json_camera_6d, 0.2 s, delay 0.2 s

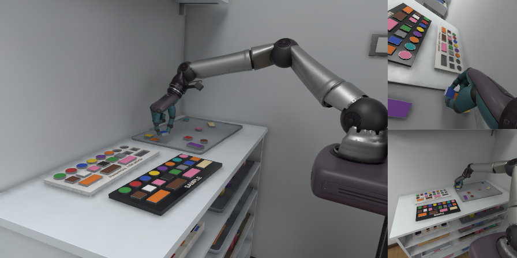R -110 7 1109, -4 96 26, -76 14 -63, 12, tips 15 28 124, 15 66 125, 7 43 64, -10 41 57, -21 41 52. Base. Camera 362, 5 -96 -27
{"arm": {"position": [-0.110, 0.007, 1.109], "rotation": [0.647, 0.229, -0.727, -0.761, 0.140, -0.633], "gripper": 0.012, "thumb": [0.015, 0.028, 0.124], "index": [0.015, 0.066, 0.125], "middle": [0.007, 0.043, 0.064], "ring": [-0.010, 0.041, 0.057], "little": [-0.021, 0.041, 0.052]}, "base": [0.000, 0.000, 0.000]}

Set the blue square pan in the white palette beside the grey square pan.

{"arm": {"position": [-0.143, 0.011, 1.064], "rotation": [0.350, 0.264, -0.899, -0.936, 0.050, -0.349], "gripper": 0.000, "thumb": [0.015, 0.038, 0.121], "index": [0.016, 0.056, 0.123], "middle": [0.007, 0.044, 0.063], "ring": [-0.010, 0.042, 0.056], "little": [-0.021, 0.041, 0.051]}, "base": [0.000, 0.000, 0.000]}
